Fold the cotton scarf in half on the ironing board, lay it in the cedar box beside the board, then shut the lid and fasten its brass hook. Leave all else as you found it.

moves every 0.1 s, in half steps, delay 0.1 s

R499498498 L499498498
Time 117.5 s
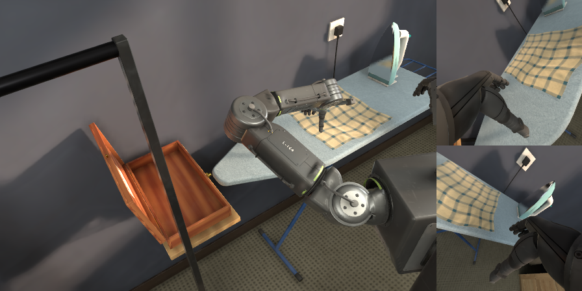C542 R662679483500600500493500600081t513490603i518589604m503590605r489590602l476588586e723637412 L567681472500600500507500400080t513510603i518411604m503410605r489410602l476412586e503625411

B504502506
B515508521
B528516539
B537521553
B540523557
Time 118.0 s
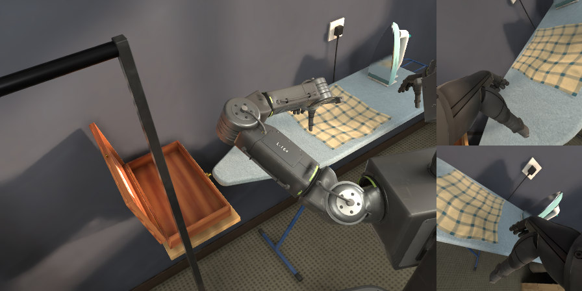C542 R648678493499600500485500599081t513490603i518589604m503590605r489590602l476588586e716637424 L554680475499600500515500401080t513510603i518411604m503410605r489410602l476412586e497625410

L496502500 B535520550
B525514535
hold
hold
hold
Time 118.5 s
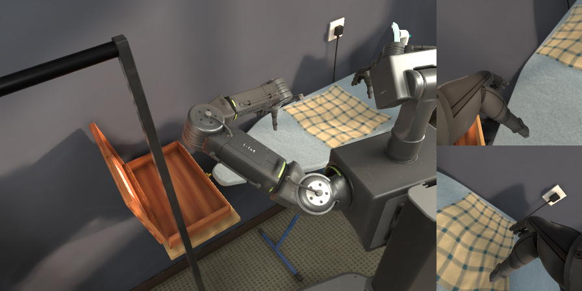C542 R619678510500600500473500596081t513490603i518589604m503590605r489590602l476588586e694637452 L528681480500600500527500404080t513510603i518411604m503410605r489410602l476412586e479624406

hold
R494504505
hold
hold
hold
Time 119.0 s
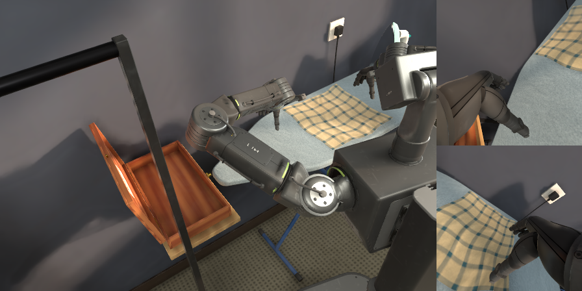C542 R620679509500600500473500596081t513490603i518589604m503590605r489590602l476588586e695637452 L529681480500600499527499404080t513510603i518411604m503410605r489410602l476412586e480625407

hold
hold
hold
hold
R499500498 L502500499m500501500r500501500
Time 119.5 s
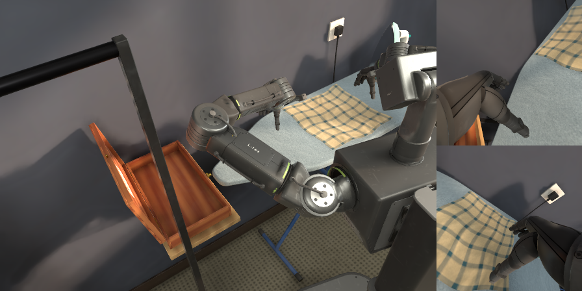C542 R620679509500600500473500596081t513490603i518589604m503590605r489590602l476588586e695637452 L529681480500600500527500404080t513510603i518411604m503410605r489410602l476412586e480625407

R503504505t500506501i500494501m500494500r500494500l500496502 L509504504t500494501i500506501m500506500r500506500l500504502
R506512515500498500500t500511501i500489501m500488500r500488500l500491504 L522512516500498500500t500489501i500511501m500512500r500512500l500509504
R509526534500494500500t500511501i500487501m500488500r500488500 L542524532500494500500t500489501i500513501m500512500r500512500
R513540550500490500500t500512500i500489500m500488500r500488500 L563536551500490500500t500488500i500511500m500512500r500512500
R515550564500488500500t500512500i500489500m500488500r500489500l501493502 L580546562502488499500t500488500i500511500m500511500r500511500l501507503
